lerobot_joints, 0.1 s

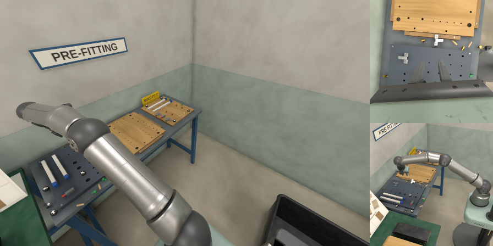R joints -5 53 12 49 -35 82 -83, 733 19 167, 7 -42 -91, -98 -18 0, 30. Torso joints 471. Base. Camera -14 84 674, 49 -60 -63, -78 -63 0
{"j1.pos": -4.6, "j2.pos": 53.0, "j3.pos": 11.6, "j4.pos": 48.6, "j5.pos": -34.6, "j6.pos": 81.5, "j7.pos": -82.8, "grip.pos": 28, "t1.pos": 471.5, "forward.pos": 0.0, "left.pos": 0.0, "turn_left.pos": 0.0}

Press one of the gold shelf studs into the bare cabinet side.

{"j1.pos": -4.0, "j2.pos": 53.5, "j3.pos": 11.9, "j4.pos": 46.9, "j5.pos": -34.2, "j6.pos": 82.1, "j7.pos": -84.0, "grip.pos": 28, "t1.pos": 471.5, "forward.pos": 0.0, "left.pos": 0.0, "turn_left.pos": 0.0}
